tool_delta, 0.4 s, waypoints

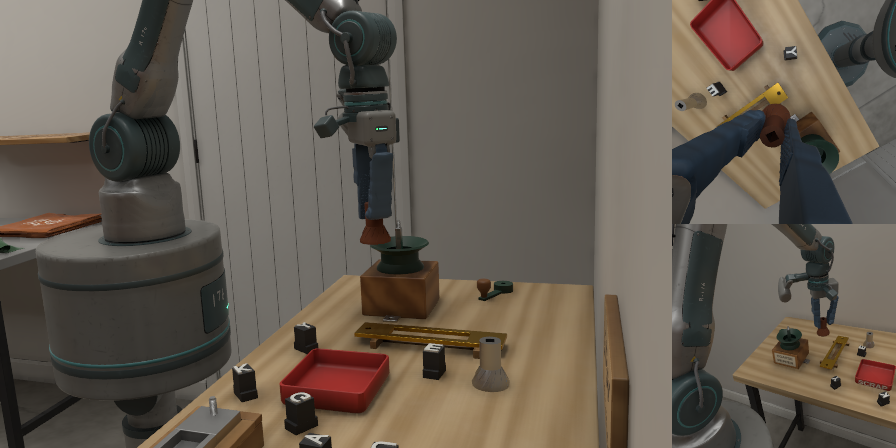R 41 182 984, -1 100 1, -29 -1 96, 25. Camera 1255, -1 20 98, 100 6 0

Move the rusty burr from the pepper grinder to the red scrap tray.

R586382571501500526475
